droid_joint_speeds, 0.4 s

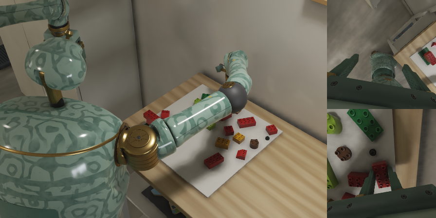R joints 120 49 -122 62 -98 89 -80, 635 -445 786, -1 0 -100, 89 -46 0, 30. L joints 149 34 -100 105 164 -116 108, 467 134 1037, 0 0 -100, 0 -100 0, 110. Torso joints 156. Base. Camera -535 -511 1822, 71 21 -67, 25 -97 -4

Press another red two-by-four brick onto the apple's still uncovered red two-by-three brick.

[0.19, 0.01, -0.03, 0.04, -0.04, 0.20, -0.07, 1.00, 0.00, 0.00, 0.00, 0.00, 0.00, 0.00, 0.00, 0.00, 0.000, 0.000, 0.000, 0.000]
